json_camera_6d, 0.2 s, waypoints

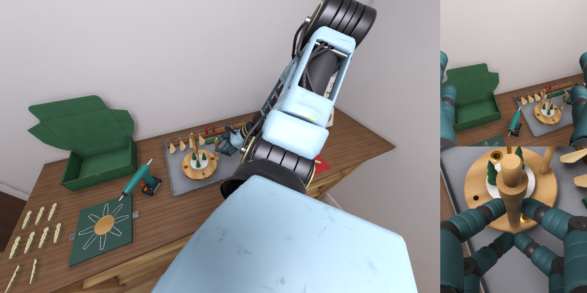R 1 11 672, -72 43 55, 4 -76 65, 9, tips 19 -13 130, 19 13 131, -19 6 130, -19 -6 130. L -326 26 -63, -2 -71 71, 100 -1 2, 112, tips 19 66 131, 19 -66 131, -19 -66 131, -19 66 131. Base. Head -63 49. Camera 655, 0 -65 -76
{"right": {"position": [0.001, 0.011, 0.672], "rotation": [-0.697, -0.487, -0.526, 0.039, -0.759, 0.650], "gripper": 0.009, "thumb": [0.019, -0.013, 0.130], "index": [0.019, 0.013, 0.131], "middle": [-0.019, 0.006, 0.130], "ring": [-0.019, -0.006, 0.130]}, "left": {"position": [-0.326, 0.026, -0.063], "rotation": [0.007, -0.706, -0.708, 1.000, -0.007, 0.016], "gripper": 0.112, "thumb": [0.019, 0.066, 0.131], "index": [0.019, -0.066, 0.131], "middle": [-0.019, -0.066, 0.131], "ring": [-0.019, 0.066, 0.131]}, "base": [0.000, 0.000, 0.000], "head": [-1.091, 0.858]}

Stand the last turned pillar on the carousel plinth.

{"right": {"position": [-0.031, 0.055, 0.635], "rotation": [-0.680, -0.375, -0.631, -0.187, -0.743, 0.643], "gripper": 0.000, "thumb": [0.019, -0.007, 0.128], "index": [0.019, 0.005, 0.128], "middle": [-0.019, -0.001, 0.127], "ring": [-0.019, 0.002, 0.127]}, "left": {"position": [-0.327, 0.026, -0.063], "rotation": [0.007, -0.705, -0.709, 1.000, -0.006, 0.016], "gripper": 0.112, "thumb": [0.019, 0.066, 0.131], "index": [0.019, -0.066, 0.131], "middle": [-0.019, -0.066, 0.131], "ring": [-0.019, 0.066, 0.131]}, "base": [0.000, 0.000, 0.000], "head": [-1.091, 0.857]}
